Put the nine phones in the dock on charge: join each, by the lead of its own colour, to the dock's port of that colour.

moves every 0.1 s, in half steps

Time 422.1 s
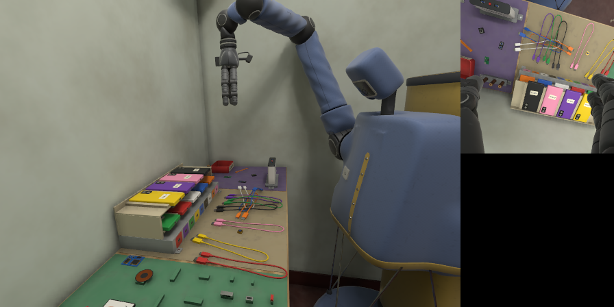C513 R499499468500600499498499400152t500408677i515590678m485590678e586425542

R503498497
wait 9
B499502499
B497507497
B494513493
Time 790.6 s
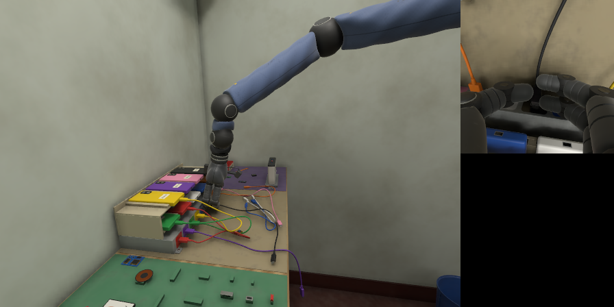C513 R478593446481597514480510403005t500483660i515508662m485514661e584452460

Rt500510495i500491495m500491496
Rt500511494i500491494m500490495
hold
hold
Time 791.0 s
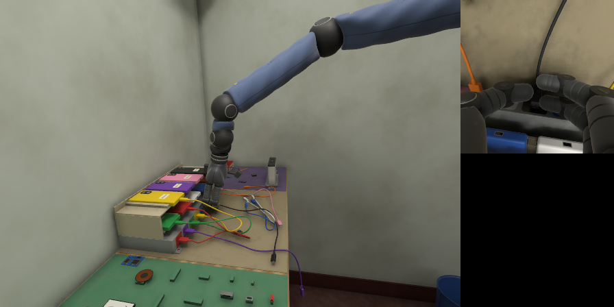C513 R478593446481597514480510403005t500483660i515508662m485514661e584452460

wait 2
R499496497
R501496498
hold
Rt500509495i500492495m500491496
R498496499m500492496
R496496498
Rt500510494i500491494m500491495
hold
Rm500490495
hold
Rt500513493i500489493m500489494
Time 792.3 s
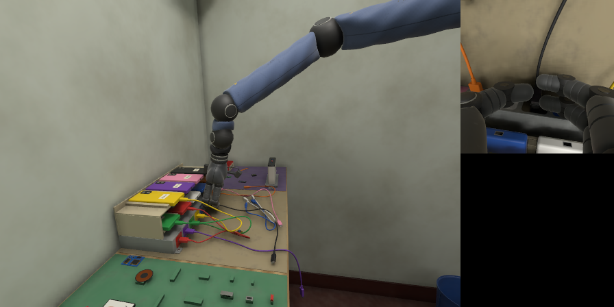C513 R478593446481597514480510402005t500483660i515508662m485514661e584452460

R496496500499500502500t500518489i500484490m500484491
R494496500497500501500t500521486i500482488m500482489
R492496499496500500500
Rm500481489
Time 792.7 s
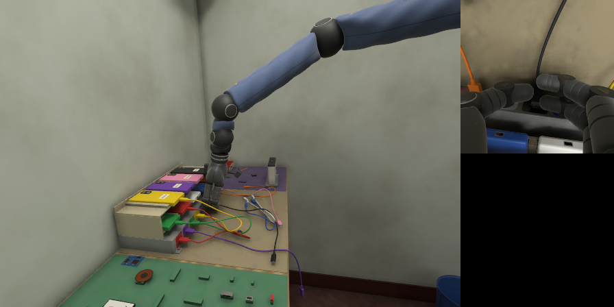C513 R478593446481597512480508402005t500484659i515508662m485514661e585452461

R490498498509500499500
R488498497518500499500e468510467
R489496495509500499500e485522485
R490496498496500500500e510530508
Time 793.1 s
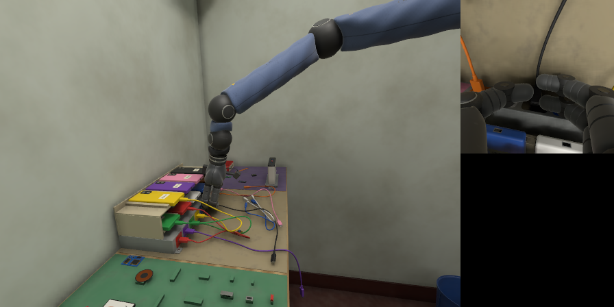C513 R477593446481597518480514403005t500483660i515508662m485514661e582454458

R490498502493500501500
R488498502
R485498500
R483498499
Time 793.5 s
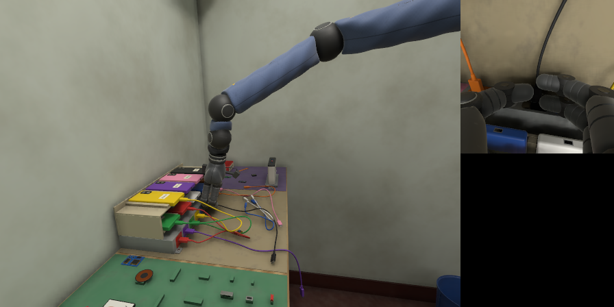C513 R477593447481597516480512403005t500484660i515508662m485514661e583456459

hold
hold
hold
hold
